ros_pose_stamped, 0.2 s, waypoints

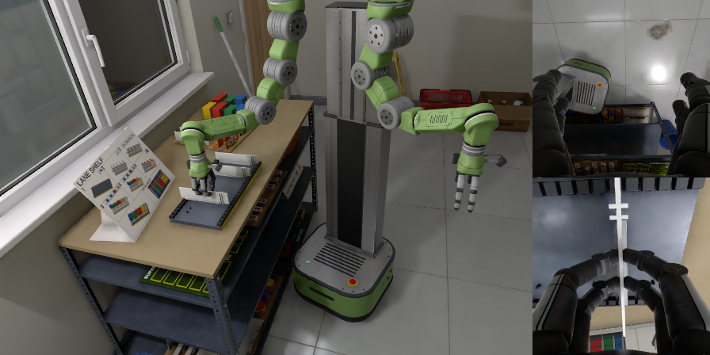R 551 -296 89, 0 0 -100, 96 29 0, 0, tips 18 -7 146, 18 7 146, -18 8 146, -18 -7 146. L 213 528 167, 0 0 -100, 97 26 0, 126, tips 18 74 147, 18 -74 147, -18 -74 147, -18 74 147. Base. Camera 1326 699 957, -62 -55 -56, -60 79 -10
right_pose: {position: {x: 0.5505, y: -0.2960, z: 0.0890}, orientation: {x: 0.594, y: 0.804, z: 0.000, w: 0.000}}
right_gripper: {position: 0.0000}
right_thumb: {thumb_x: 0.0185, thumb_y: -0.0071, thumb_z: 0.1457}
right_index: {index_x: 0.0184, index_y: 0.0072, index_z: 0.1457}
right_middle: {middle_x: -0.0184, middle_y: 0.0077, middle_z: 0.1456}
right_ring: {ring_x: -0.0184, ring_y: -0.0066, ring_z: 0.1459}
left_pose: {position: {x: 0.2125, y: 0.5281, z: 0.1668}, orientation: {x: 0.608, y: 0.794, z: 0.001, w: 0.001}}
left_gripper: {position: 0.1261}
left_thumb: {thumb_x: 0.0184, thumb_y: 0.0740, thumb_z: 0.1466}
left_index: {index_x: 0.0184, index_y: -0.0741, index_z: 0.1465}
left_middle: {middle_x: -0.0184, middle_y: -0.0741, middle_z: 0.1465}
left_ring: {ring_x: -0.0184, ring_y: 0.0741, ring_z: 0.1465}
base: {forward: 0.0000, left: 0.0000, turn_left: 0.000}

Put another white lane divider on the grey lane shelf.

right_pose: {position: {x: 0.5543, y: -0.2894, z: 0.0851}, orientation: {x: 0.594, y: 0.804, z: 0.004, w: 0.002}}
right_gripper: {position: 0.0006}
right_thumb: {thumb_x: 0.0185, thumb_y: 0.0066, thumb_z: 0.1387}
right_index: {index_x: 0.0184, index_y: -0.0125, index_z: 0.1349}
right_middle: {middle_x: -0.0184, middle_y: -0.0127, middle_z: 0.1346}
right_ring: {ring_x: -0.0184, ring_y: 0.0144, ring_z: 0.1341}
left_pose: {position: {x: 0.2123, y: 0.5279, z: 0.1669}, orientation: {x: 0.608, y: 0.794, z: 0.001, w: 0.001}}
base: {forward: 0.0001, left: 0.0001, turn_left: 0.000}
